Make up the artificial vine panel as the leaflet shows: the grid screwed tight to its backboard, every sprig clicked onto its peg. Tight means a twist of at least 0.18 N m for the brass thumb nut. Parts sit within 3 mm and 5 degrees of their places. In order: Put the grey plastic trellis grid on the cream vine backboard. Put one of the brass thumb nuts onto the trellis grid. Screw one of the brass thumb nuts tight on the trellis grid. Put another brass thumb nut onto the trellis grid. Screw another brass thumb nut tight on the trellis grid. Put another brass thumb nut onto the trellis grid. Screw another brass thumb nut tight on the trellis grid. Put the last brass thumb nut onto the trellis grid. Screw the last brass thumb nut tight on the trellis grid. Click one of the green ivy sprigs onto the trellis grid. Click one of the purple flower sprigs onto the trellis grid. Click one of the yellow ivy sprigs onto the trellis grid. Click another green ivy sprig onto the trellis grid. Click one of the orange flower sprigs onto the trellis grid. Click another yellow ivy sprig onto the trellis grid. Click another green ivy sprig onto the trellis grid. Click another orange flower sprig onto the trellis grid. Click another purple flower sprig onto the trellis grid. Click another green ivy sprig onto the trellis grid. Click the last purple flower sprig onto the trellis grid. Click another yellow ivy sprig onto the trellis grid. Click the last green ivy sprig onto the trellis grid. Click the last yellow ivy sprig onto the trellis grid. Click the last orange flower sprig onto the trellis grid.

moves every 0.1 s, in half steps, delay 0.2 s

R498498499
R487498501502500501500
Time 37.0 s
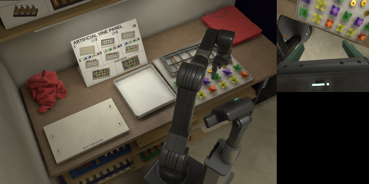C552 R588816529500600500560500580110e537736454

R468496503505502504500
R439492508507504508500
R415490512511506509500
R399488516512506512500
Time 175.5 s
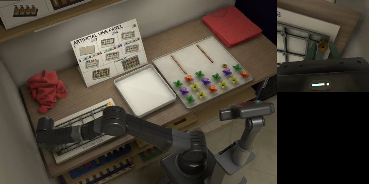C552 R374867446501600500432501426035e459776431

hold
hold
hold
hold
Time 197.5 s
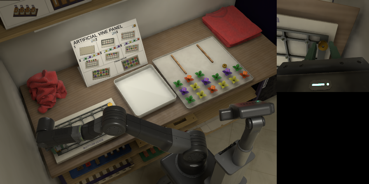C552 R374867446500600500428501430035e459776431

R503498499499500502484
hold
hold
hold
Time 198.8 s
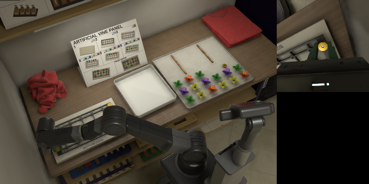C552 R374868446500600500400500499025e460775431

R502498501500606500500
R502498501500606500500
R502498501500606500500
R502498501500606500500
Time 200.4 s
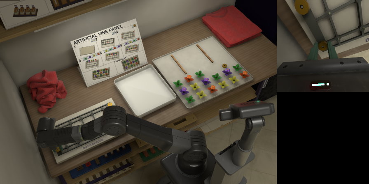C552 R374868445500600500600500507025e460775431

R502498501500492500500
R503500499500456500500
R503498499500416500500
R503498499500398500500
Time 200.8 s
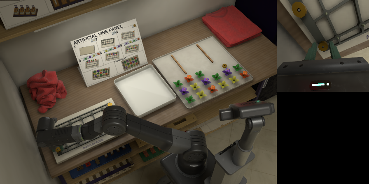C552 R374867446500600500600500508035e460776431

R503498499500394500500
R504498500500394500500
R503498499500394500500
R503498499500394500500
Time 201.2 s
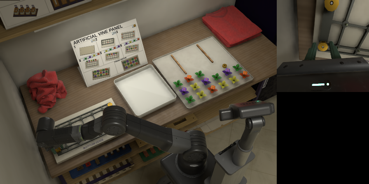C552 R374867446500600500568500574035e459776431

R503498499500394500500
R503498499500394500500
R502498501500394500500
R502498501500394500500
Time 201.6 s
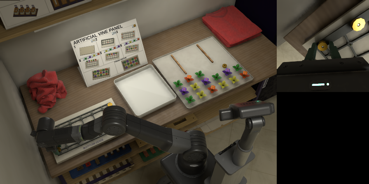C552 R374867446500600500496500600035e459776431

R503498499500394500500
R503498499500394500500
R503498499500394500500
R503498499500394500500
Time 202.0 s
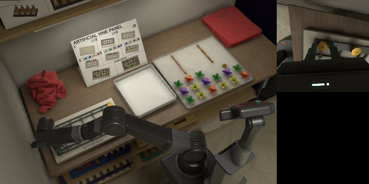C552 R374868446501600500426500567035e459776431

R503498499500394500500
R503498499499396502500
R502498501499396502500
R504496502500394500500
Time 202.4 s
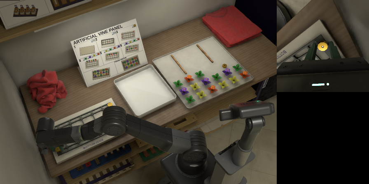C552 R374868445501600500400501495035e459776431

R503496499500400500500
R503498499500438500500
R503498499500478500500
hold
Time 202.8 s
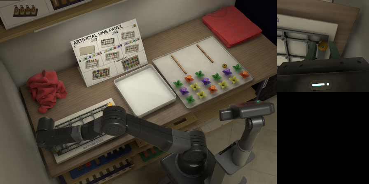C552 R374867446500600500429500430035e459776431

R503498499500500500484
hold
hold
hold
hold
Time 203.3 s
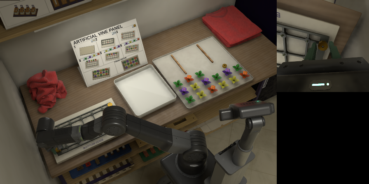C552 R374868446501600500431501427035e459776431

hold
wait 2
R502498501501544503500
R502498501501588503500
R502498501500606500500
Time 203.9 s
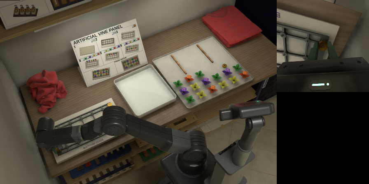C552 R374868446501600500429501430025e459776431

R502498501500606500500
R502498501500606500500
R502498501500606500500
R502498501502608501500
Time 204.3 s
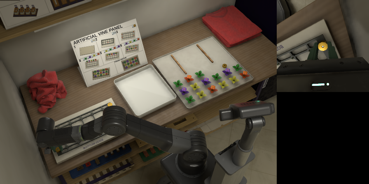C552 R374868446500600500400500499025e459776431

R502498501502608501500
R502498501500606500500
R502496501500606500500
R502496501502606501500
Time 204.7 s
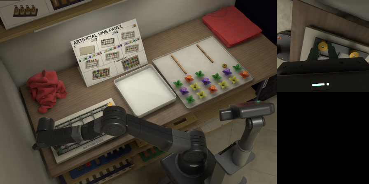C552 R374868446500600500429500571025e459776431

R502496501502608501500
R502496501502608501500
R502498501499602502500
R502498501499566502500
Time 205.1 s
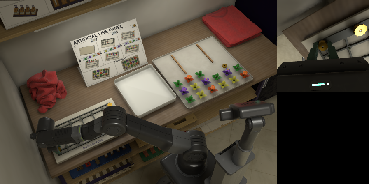C552 R374868445501600500499500600027e459776430

hold
hold
hold
R502498501500500500516
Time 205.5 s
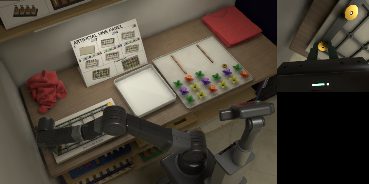C552 R374867445500600500537500593026e460775431

hold
hold
hold
hold
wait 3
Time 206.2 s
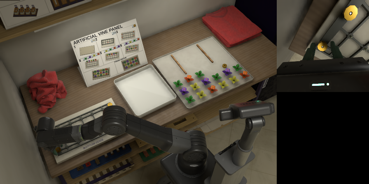C552 R374868446500600500537500593042e459776431

hold
R503478499
R508462501502502501500
R530458516502506501500
R554468531500510500500
R576480545500512500500
R591492552500516500500
